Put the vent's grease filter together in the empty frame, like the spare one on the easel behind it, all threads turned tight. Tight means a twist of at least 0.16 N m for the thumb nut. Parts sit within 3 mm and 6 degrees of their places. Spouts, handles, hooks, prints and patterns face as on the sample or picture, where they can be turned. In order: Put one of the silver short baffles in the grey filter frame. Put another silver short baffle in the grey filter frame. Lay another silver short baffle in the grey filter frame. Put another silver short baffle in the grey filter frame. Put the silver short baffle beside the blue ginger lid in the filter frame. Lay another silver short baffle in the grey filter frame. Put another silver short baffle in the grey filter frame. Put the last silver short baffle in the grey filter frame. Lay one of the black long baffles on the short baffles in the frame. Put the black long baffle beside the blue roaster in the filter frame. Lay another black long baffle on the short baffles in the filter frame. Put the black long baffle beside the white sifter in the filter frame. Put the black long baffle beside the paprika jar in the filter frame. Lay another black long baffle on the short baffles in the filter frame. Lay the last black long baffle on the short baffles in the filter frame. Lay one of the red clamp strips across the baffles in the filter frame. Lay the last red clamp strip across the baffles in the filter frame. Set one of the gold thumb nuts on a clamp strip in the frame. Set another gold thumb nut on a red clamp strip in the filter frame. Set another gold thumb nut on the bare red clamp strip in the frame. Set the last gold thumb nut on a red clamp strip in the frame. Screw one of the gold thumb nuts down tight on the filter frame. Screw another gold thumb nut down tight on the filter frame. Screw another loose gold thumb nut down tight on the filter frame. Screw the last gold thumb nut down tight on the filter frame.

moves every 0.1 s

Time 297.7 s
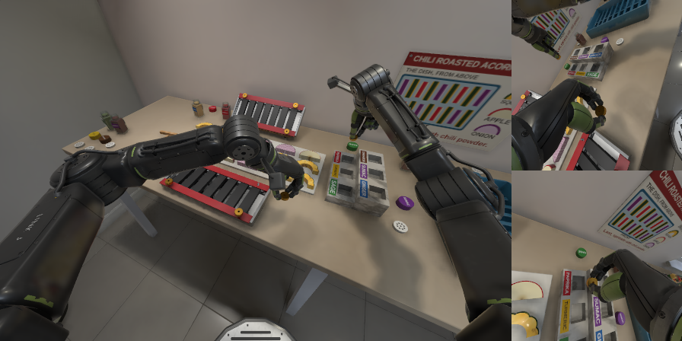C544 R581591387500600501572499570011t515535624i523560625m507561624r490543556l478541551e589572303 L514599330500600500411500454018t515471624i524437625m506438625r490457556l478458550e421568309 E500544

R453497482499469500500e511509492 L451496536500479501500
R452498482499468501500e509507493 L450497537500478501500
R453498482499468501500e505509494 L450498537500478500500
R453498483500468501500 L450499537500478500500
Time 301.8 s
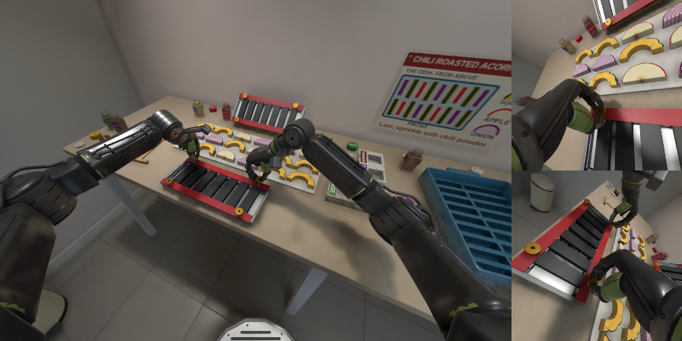C544 R500616359500600501410499544011t513535624i523559625m507561624r490543556l478541551e575593303 L439616389500600500507500400018t515471624i524437625m506438626r490457556l478458550e399571299 E500544

Lt502486496i498508498m500505498
hold
hold
R500504498 L499501499500500500500
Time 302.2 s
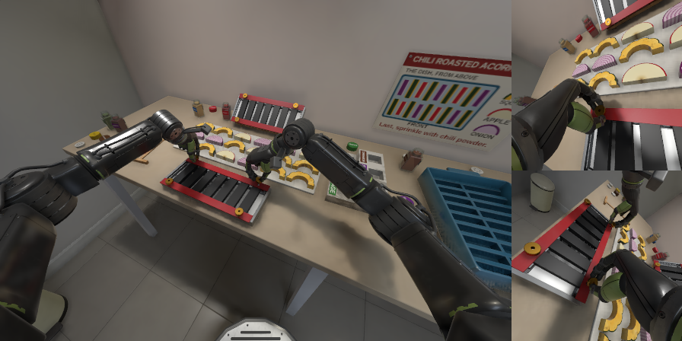C544 R500616359500600501410500544011t513535624i523559624m507561624r490543556l478541551e575593303 L439616389500600500507500400018t515470624i524436625m506439625r490457556l478458550e399571299 E500544

R499504497501500495500 L499501499502500500500
R498504497503500489500 L498501499504500500500
R497504496504500486500 L498502498
R497504496505500487500 L500501499
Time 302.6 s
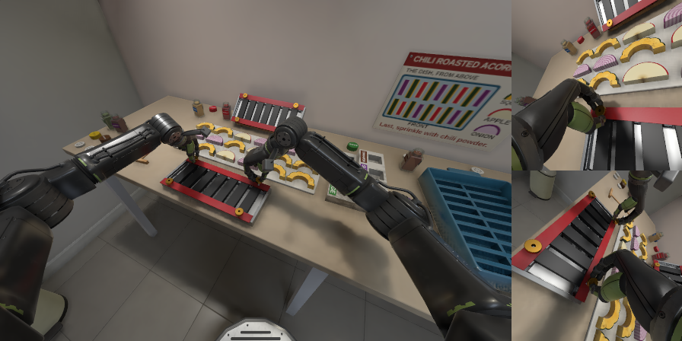C544 R500616358513599505411509545011t513535623i523559624m507561624r490543556l478541551e573590304 L438617388500600504507504400018t515470624i523436625m506438625r490457556l478458550e398572297 E500544

R498505496505499487500 L500500499
R498505496504500487500 L501501499
R499504497502500492500
hold
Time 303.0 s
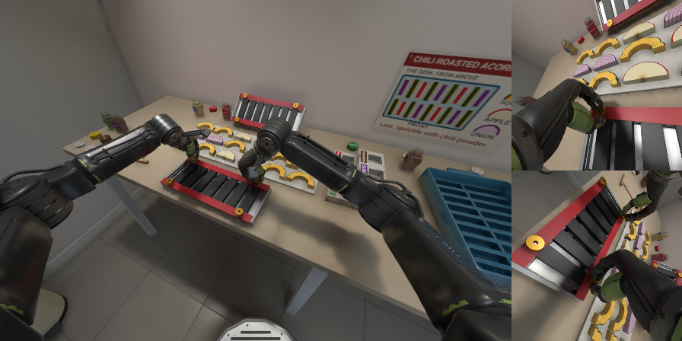C544 R499616358529595511413521545010t513535623i523559624m507561624r490543556l478541551e568587307 L438617388500600504507504400018t515470624i523436625m506439625r490457556l478458550e398572297 E500544

R502503499
hold
hold
R502502499
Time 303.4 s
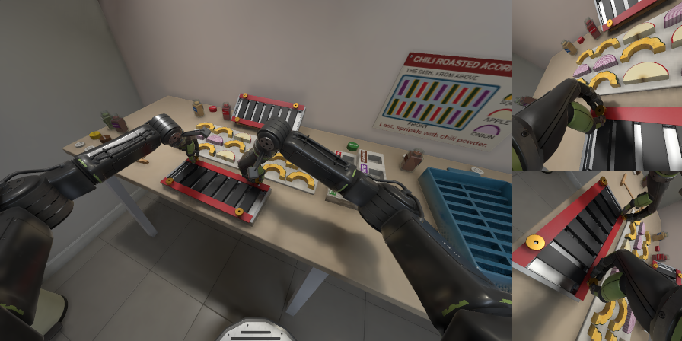C544 R499616358529595511413521545010t513535623i523559624m507561624r490543556l478541551e568587307 L438617388500600504507504400018t515470624i523436625m506439625r490457556l478458550e398572297 E500544

R502501499 Lt501487496
R502501498
R503501497
R502500497
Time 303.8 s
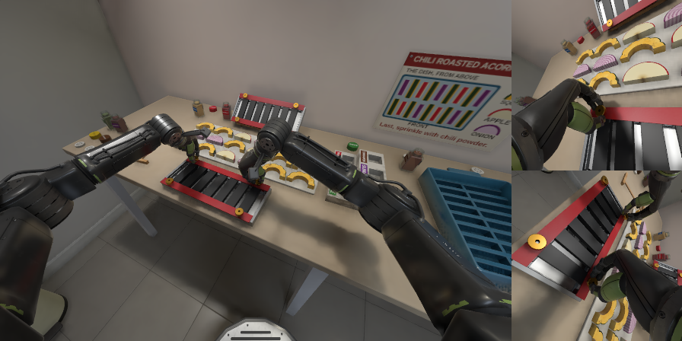C544 R499617357529595511413521545011t514535624i523560625m507561624r490543556l478541551e569587306 L438617388500600504507504400018t515470624i523437625m506439625r490457556l478458550e398572297 E500544

R502500498
R501501498
R501502498t502511497i500494499m499492498 L500501499
hold
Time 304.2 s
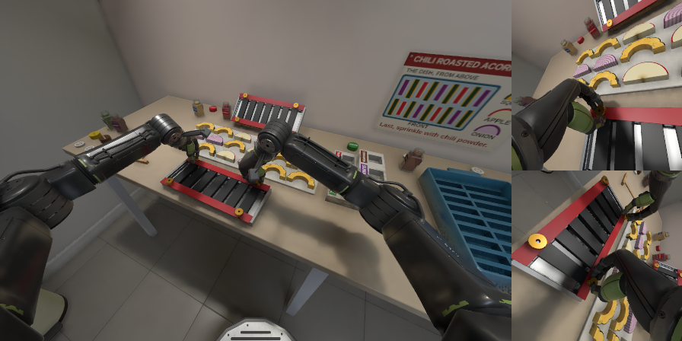C544 R499617357529595511413521545010t514536623i523560625m506562625r490543556l478541551e569587306 L438617388500600504507504400018t515470624i523437625m506439625r490457556l478458550e398572297 E500544

hold
R502501499
hold
Rt502509497i499497498m500494497
Rt501503499i500499499m500498499 L500501499500503500500
R502500499t500499500i500501500m500501500 L500501499500508500500
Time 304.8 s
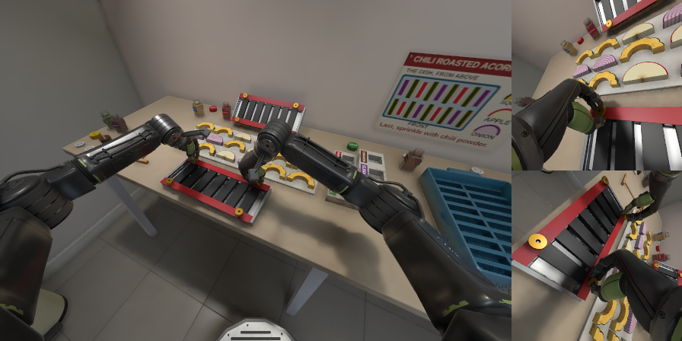C544 R499617357529595511413521545010t514536624i524559625m506562625r490543556l478541551e569587306 L438617388500600504505504400018t515471624i523437625m506439625r490457556l478458550e398572297 E500544

Rt500496500i500503500m500503500 L500501499500520501500
R502499499t500494500i500505500m500505500 L500501499500532502500t500487497e495497497
R502499499499500502500t501485501i500513501m500512500r500498503l500500503 L500501499500538502500
R503498500498500505500t502484501i500510501m500508500r500497504l500499503 L500501499500539501500
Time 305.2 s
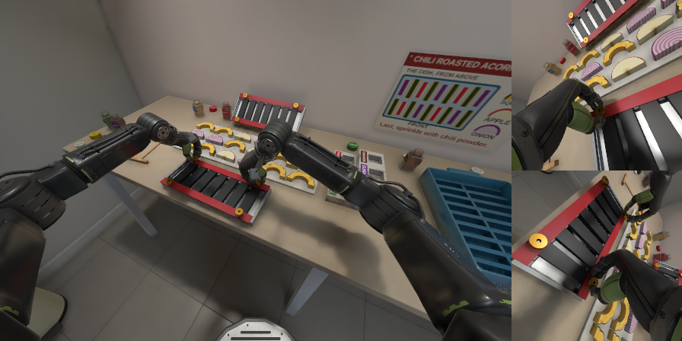C544 R500617357528595510413521545024t514529624i524566625m506569626r490542557l478541552e569588306 L438617388500600504464504407017t515470624i523437625m506439625r490457556l478458550e396571296 E500544

R503498501497500508500t501491500m500503499r500499505l501498506 L500501499500537501500t500490498i499507498m500503499
R504499500496500510500t501498500m500499500r500499503 L500501498500524501500t500496499i500503499m500501499
R504500500496500511500t500501500r500500502l500500503 L500500498t500501500i500499500m500499500
R504501500496501511500r500500502l500500502e510506494 L500499498500502500500t500503500i500497500m500497500
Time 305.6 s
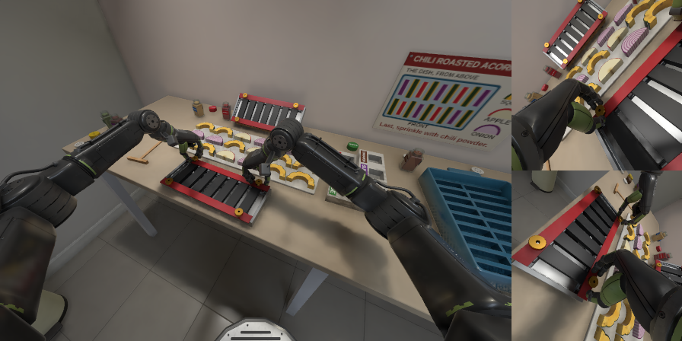C544 R500617357514599505411511544037t515520624i524572626m506572625r490540562l479539557e573590304 L438617388500600504434503425019t515471624i524436625m506438625r490457556l478458550e399572298 E500544

R503502500496501510500t500501500r500500502l500500502 L500498498t500505500i500495500m500496500
R503502500497500509500r500500502 L500493499t500508500i500492500m500489500r500501502l500501501
R502502499498500507500r500500502 L501488499t500505500m500491500r500502506l501502505
R502500499r500500502 L502489499i500497500m500495500r500502504l501503505
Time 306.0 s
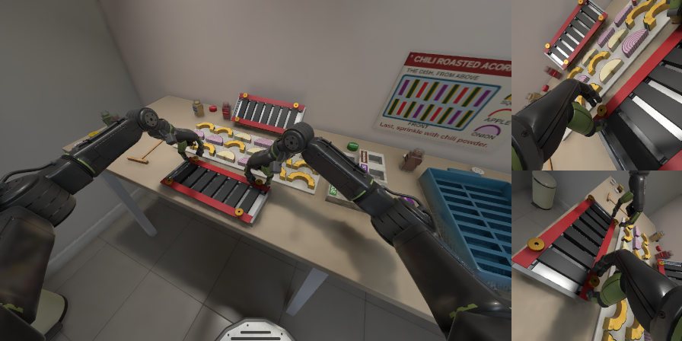C544 R501618357501600500410501544036t515521624i524572626m506572626r490541564l478539559e576593301 L438615388500600504433503425035t514478624i524428625m506428625r490458558l478459552e399571298 E500544

Lr500503504l501501505
Li500501500m501501500r500502504l500500503
Ll500500504
Ll500500502
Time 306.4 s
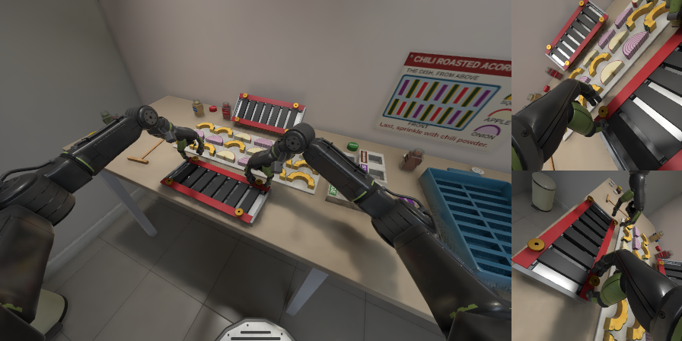C544 R501619357501600500410501545036t515521624i524572626m506572626r490540566l478539559e577594301 L438614388500600504433503425036t514479624i524428625m506428625r490461564l478461558e399571298 E500544

Lr500499502
Rt500501500i500498500m500499500 L501495496t501495500i500505500m500505500r500499502l501500501
R500497499500499501500t500506499i499495499m500496499r500500499l501500499 L503488490
Rt500505500i500493500m500495500r500500501l501500500 L507484479i500505500m500506500
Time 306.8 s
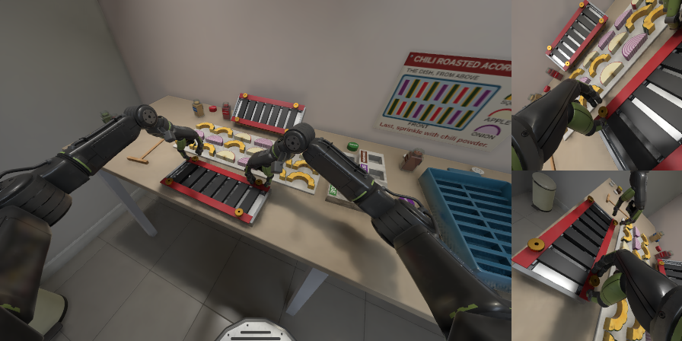C544 R501618357500600500410500544033t515523624i524570626m506571625r490540566l479539559e577593301 L439612386500600504433503425028t515475624i524432625m507432626r490460566l479461560e397570296 E500544

Rm500495500r500500501 L511486463499499500500t500496500i500505500m500506500
Rt500502501i500495500m500495500 L515490451498499500500i500505500m500506500e472494476
Rt500503501i500494500m500495500 L517495446498499500500t500496500i500505500m500506500e474494476
Rt500504500i500494500m500495500 L517500446498499500500t500496500i500505500m500506500
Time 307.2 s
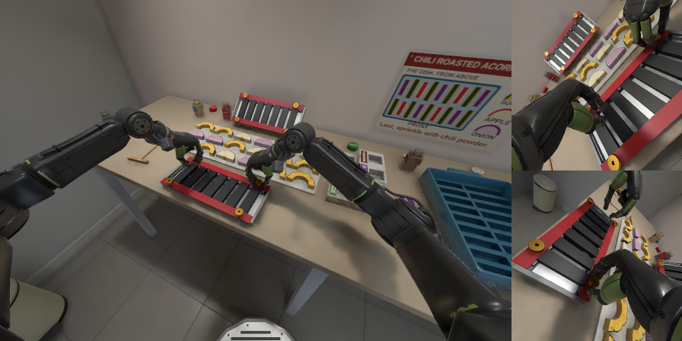C544 R501618357500600500410500544022t515527625i524563626m506565625r490540566l479539559e577593301 L444608367500600503435502424018t515471624i524438626m507439626r490460566l479461560e385568287 E500544

R501499499500501500500t500506500i500500499m501500500 L516505449498499500500t500496500i500505500m500506500
R501500499500503500500t500504499i499497499m500498499 L515509456498499500500t500496500i500506500m500506500
R501500499501505500500t500509497i499494498m500495498r500500498l500500499 L512514465t500496500i500506500m500506500
R501499499501513500500t501514496i499491498m499492497r500500497l500500497 L508515477t500496500i500506500m500505500
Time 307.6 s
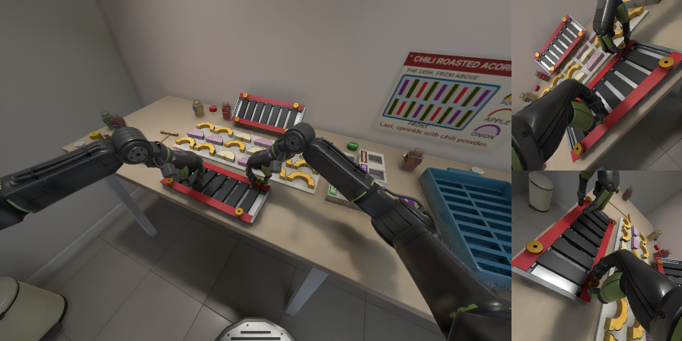C544 R501618358500600500412500547020t515529625i524562626m506564626r490540566l479539559e577594301 L450613349499600501436500423005t515466624i524444626m507447626r490460566l479461560e379569279 E500544

R501500499500530499500t501515496i499491498r500500497 L504514489499500500500t500496500i500505499
R502499499500544499500m500492497r500500497l501500497 L502510496t500496500
R502499499501549500500i498492497r500500497 L501505499t500495500i500502500
R501499499501540500500t501507498i499495498m500495498r500500499l500500499 Lt499495500
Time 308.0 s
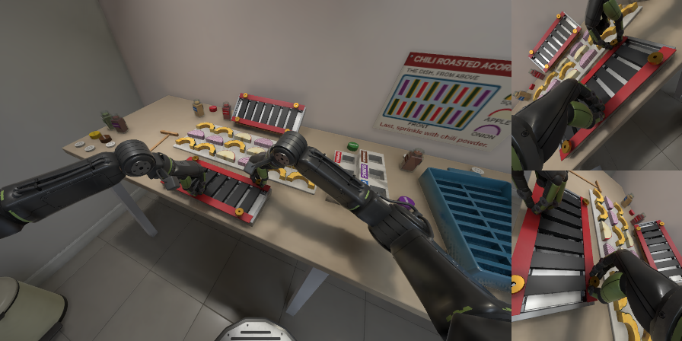C544 R501618357500600500452500588018t515530624i525561626m506564626r490540562l479539555e575597300 L451618346499600500436500423000t516461624i524449625m507450626r490460566l479461560e379571277 E500544

R501498499500520500500t500501500i500499500m499499500r500500502l500500501 Lt500498500i499500500m500500499
R502497499t500498500i500502500m499502500r500500502 Lt500495498i499503499m499503498r500500499l500500499
R502497499t500496500i500504500m500504500l500500501 Lt501491497i499505498m499505498r500500497l500500498
R501493499t500491499i500511499m500509499r500500501l500500501 Lt500496499i500503499m500502499l500500497
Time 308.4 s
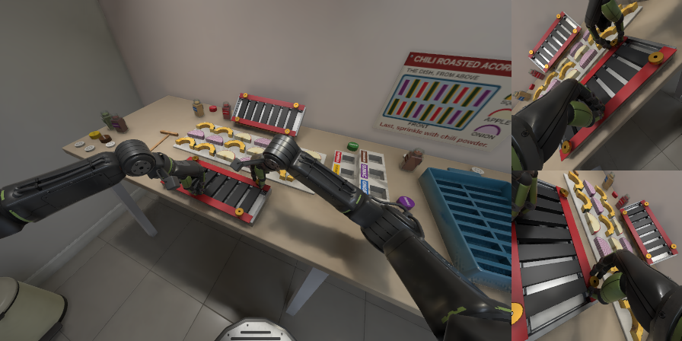C544 R501618357500600500468500595023t515527625i525564626m506566626r490540563l479539556e572598300 L451618346499600500436500423000t515459624i524450625m506450625r490460565l479461559e379571277 E500544

R501485499500497500500t500493500i500511499m500506500r500500502l500500502 Li499502499r500500497
R500483500500491500500t500496500i499507500m500503500 Lr500500497l500500498
R501489500500481500500i499501500r500500502l500500502 Lr500499498l500499498
R501495499500474501500
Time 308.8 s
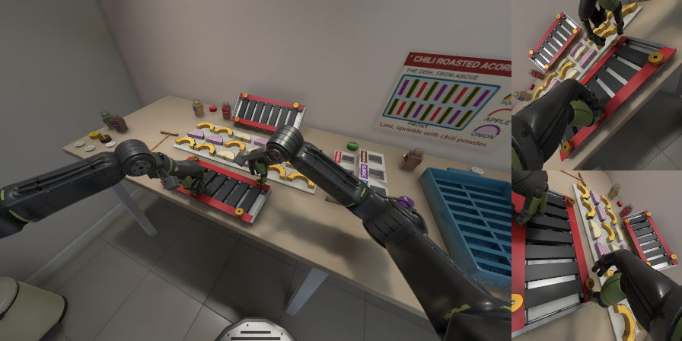C544 R501613358501600500454501589038t515521624i524574625m506572625r490540565l479539559e573595302 L451618346500600500436500423000t515459624i524450625m507450625r490460561l479460556e379571277 E500544

R502498499500472501500t500501500 Lr500499499
R502499499500471501500i500499500
R501499499500471501500
R501499499500471500500
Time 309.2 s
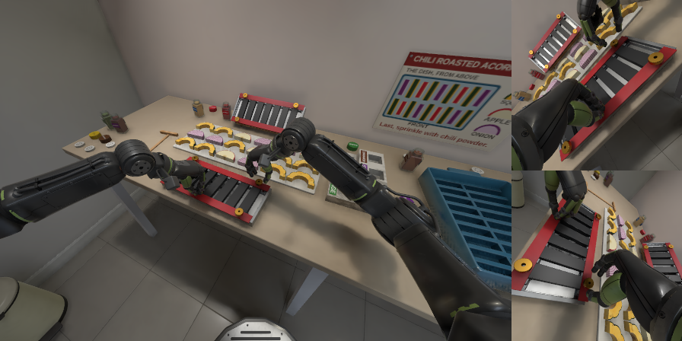C544 R501612358500600500421500561036t515521624i524573625m506572625r490540566l479539559e576592302 L451618346499600500436500423000t515459624i523450625m507450625r490459561l479460555e378571277 E500544

R501499499500472500500
R501498499500472501500
R501499499500471500500
R501499499500471500500
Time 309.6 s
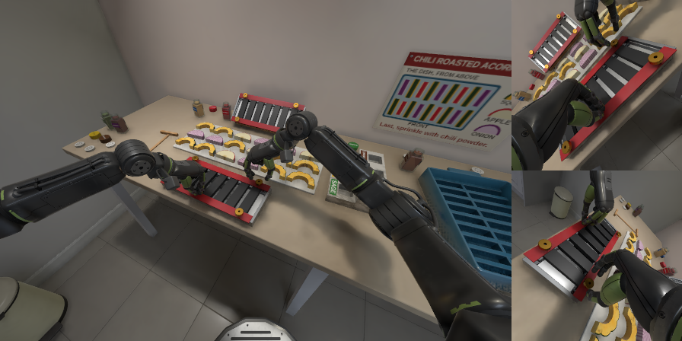C544 R501612358500600500402500522036t515521624i524572625m506572625r490540566l479539559e574589304 L451618346499600500436500423000t515459624i523450625m507450625r490459561l479460555e378571277 E500544

R501499499500472500500
R502499499500475500500
R502499499500479501500
R501500499500485501500
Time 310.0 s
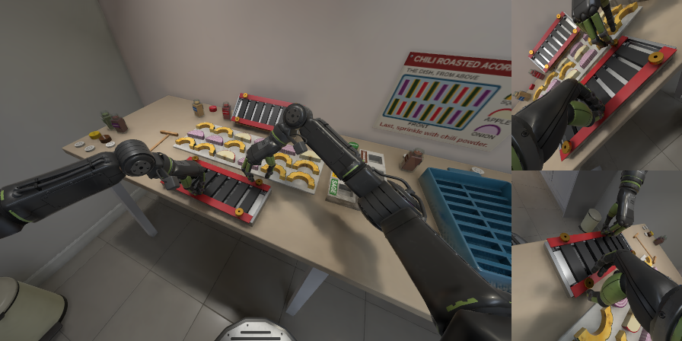C544 R501612358500600500401500484036t515521624i524572625m506572625r490540566l479539559e567585308 L451618346499600500436500423000t515459624i523450625m507450625r490459561l479460555e379571277 E500544

R501503499500491500500
R501504498
R501502499
R502501499
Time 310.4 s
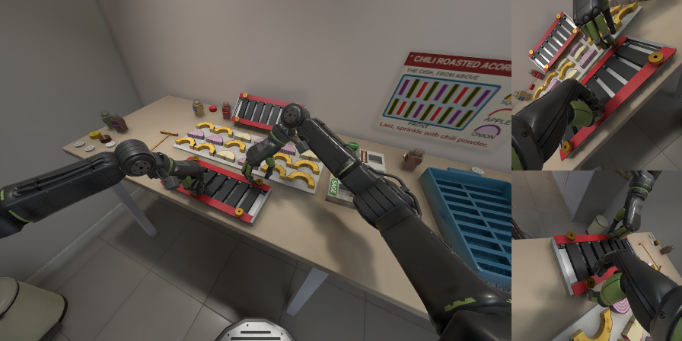C544 R501614358500600499403500476036t515521624i524572625m506572625r490540566l479539559e565584308 L451618346499600500436500423000t515459624i523450625m507450625r490459561l479460555e379571277 E500544

hold
hold
hold
L501501499
L501504499
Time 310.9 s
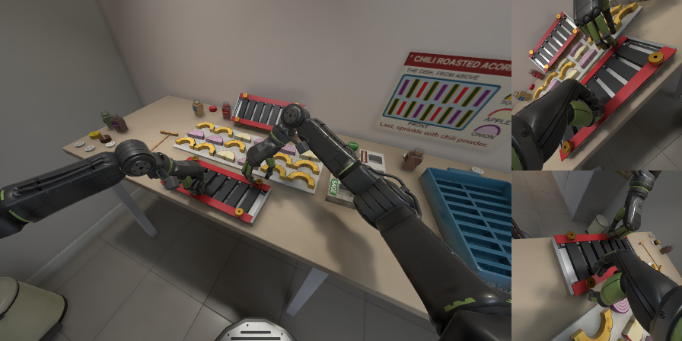C544 R501614358500600500403500477036t515521624i524572625m506572625r490540566l479539559e565584308 L451618346499600500436500423000t515459624i523450625m507450625r490459561l479460555e379571277 E500544

L501505498
hold
Lt501495498m499503499
Lt501494498i499503499r499499499l500500498
Lt501491497i499504499m499504498l500500499
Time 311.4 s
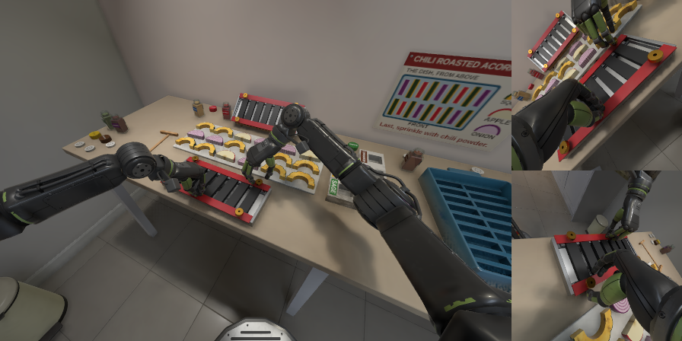C544 R501614358500600500403500477036t515521624i524572625m506572625r490540566l479539559e565584308 L451619346500600500436500423000t515458624i523450625m506450625r490458560l478460554e379571277 E500544

R500500499 L501501499t502486495i498507498m500506497r500499498l500500498
R500501500501499500500 L501503499i498507497r500499497l500499498
R500503500 L501505499t501488495i499506497
R500507500 L501507499t501490496i499505497m499504497
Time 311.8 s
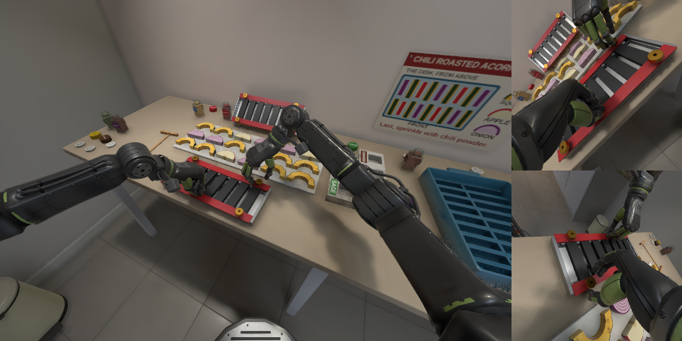C544 R501615358500600500403500476036t515521624i524572625m506572625r490540566l479539559e565585309 L451619346500600501436500423000t515458624i524451625m507451625r490457557l478459552e379572278 E500544

R505508495 L501509499t502487495i498506498m499506497
R514505486 L501510499r500500499l501500499
R515502493 L500511499
R504501519m501500500
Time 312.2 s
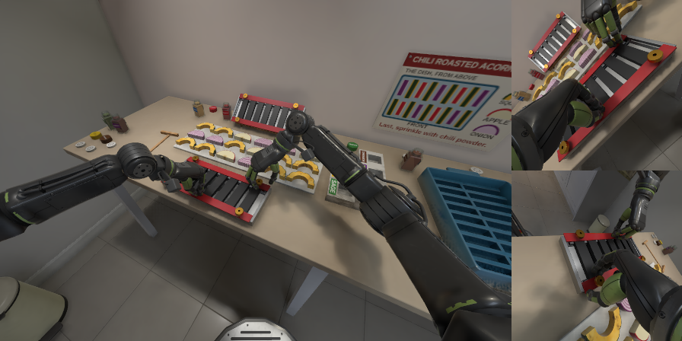C544 R504617357499600501403500476038t515521624i524572625m506577626r490540566l479539559e569588307 L451619347500600501436501423000t515457624i523451625m506451625r490457556l479459551e378572278 E500544

R492500535 L500512499
R480500521500501499500m500494499
R476500497m500498499 L499513498m499505497
R488499473
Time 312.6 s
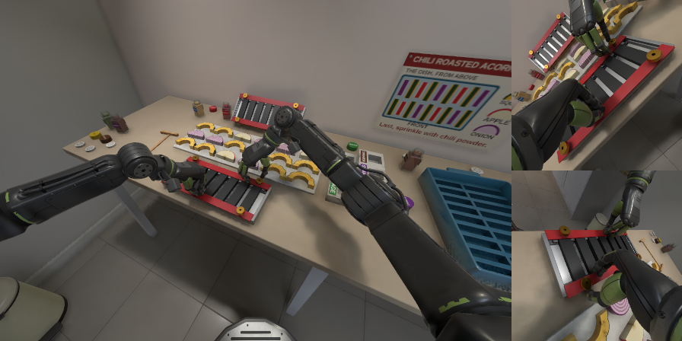C544 R497618361501600501403501476038t512519624i524573625m507572625r490540566l479539559e559583310 L452619347500600501436501423000t515457624i523451625m506451625r490457556l479459551e379572278 E500544

R506499463e533520488
R521500475t506506500
R526500498t504506500
R514499524t501501500
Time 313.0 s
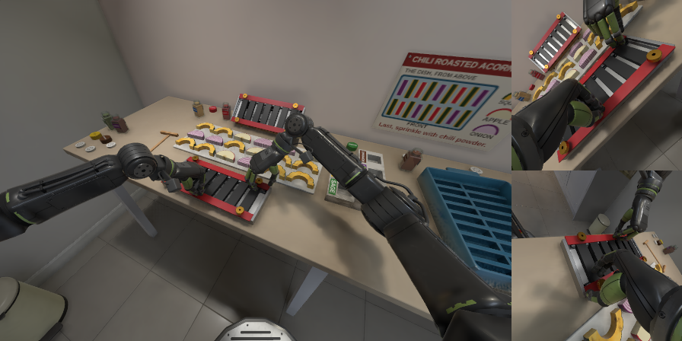C544 R505618356500600501403500477036t515522625i524573625m507572625r490540566l479539559e570588307 L451619347500600501436501423000t515457624i523451625m506451625r490457556l479459551e378572278 E500544

R497499539
R482499527
R474499504i499498500m499497500
R483499479
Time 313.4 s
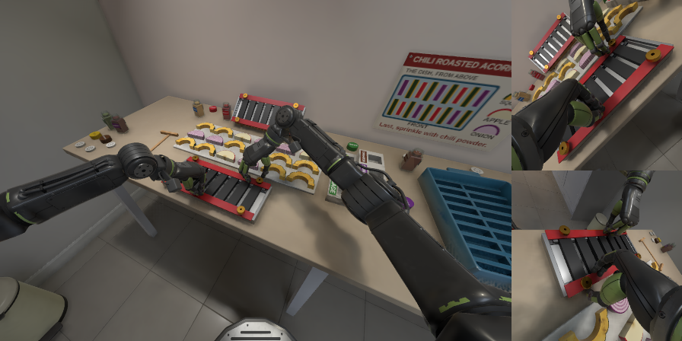C544 R497618362500600500403500476038t514520625i524573625m506572625r490540566l479539559e559582310 L452619347501600501436502423000t515457623i523451625m506451625r490457556l479459551e379572278 E500544

R501499463
R518500470
R527500490t505508500m500501500
R518500516t501502500
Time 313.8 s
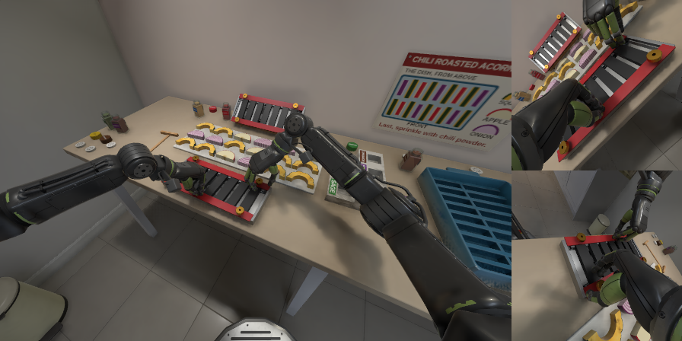C544 R504618355500600501403500477036t515522625i524572626m506572625r490540566l479539559e569589307 L451619347500600501436501423000t515457623i523451625m506451625r490457556l479459551e378572278 E500544

R501501536
R486500533
R476500511m500496499
R479499486m500499500
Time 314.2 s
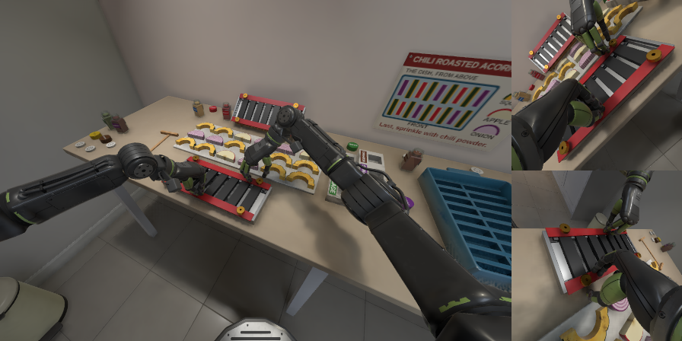C544 R497618363500600500403500476036t515521625i524573626m506572625r490540566l479539559e558582310 L452619347501600501436501423000t515457623i523451625m506451625r490457556l479459551e379572278 E500544

R495499465e525519490
R513500466
R525500482t506507500
R523500509
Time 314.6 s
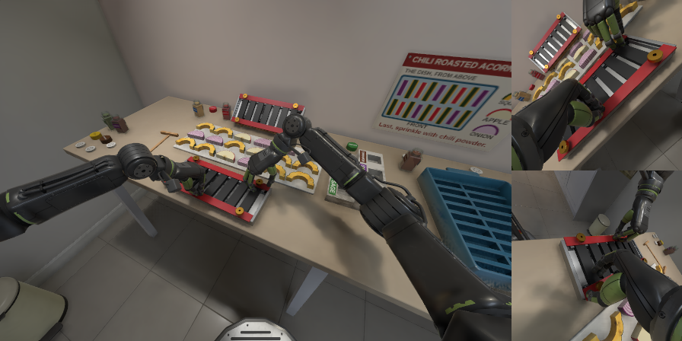C544 R504618354500600501403501477037t515521625i524573626m506573625r490540566l479539559e569589307 L451620347500600501436501423000t515457623i523451625m506451625r490457556l479459551e378572278 E500544

R506500532t501501500
R490499536
R479500518m500495499
R476500493m500499500 L498514497
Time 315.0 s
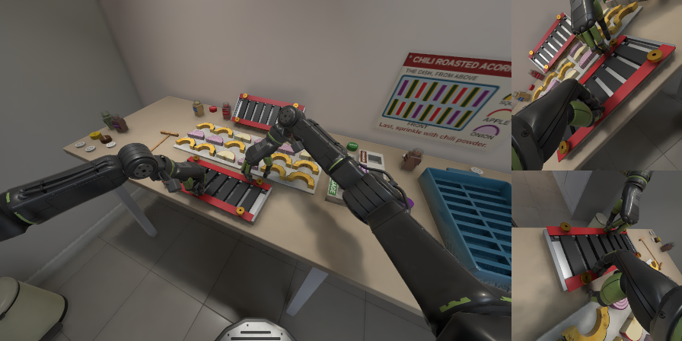C544 R498618364500600500403500476036t515522625i524573626m506572625r490540566l479539559e559582310 L452620347501600501436501423000t515457623i523451625m506451625r490457556l479459551e379572278 E500544

R490499471
R508499464 L499513497
R523500476 L499513497
R525500500t504506499
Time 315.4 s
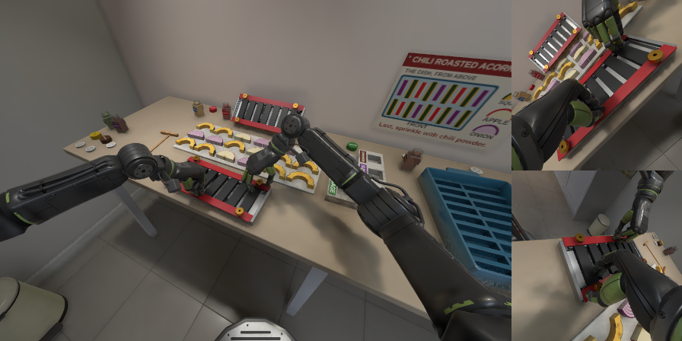C544 R503618354500600501403501476037t515521625i524573626m506572626r490540566l479539559e568589307 L451620347500600501436501423000t514457623i523451625m506451625r490457556l479459551e378572278 E500544

R512500526t501502500
R495500538
R482500525t499499500m499496499
R475500501
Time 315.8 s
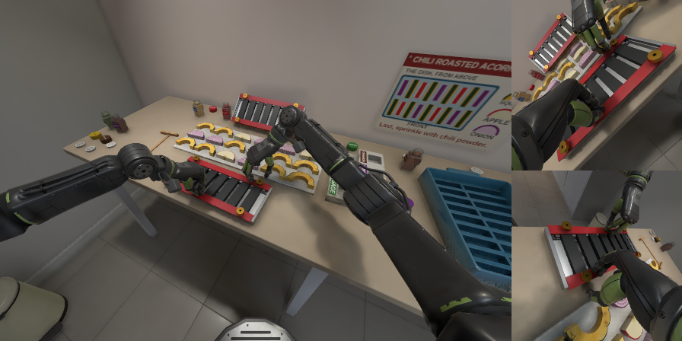C544 R499618364500600500403500476036t515522625i524573626m506573626r490540566l479539559e560583310 L452620347501600501436501423000t515457623i523451625m506451625r490457556l479459551e379572278 E500544

R484499476e510511495
R503499462
R520500471t504502500
R527501492t507506500
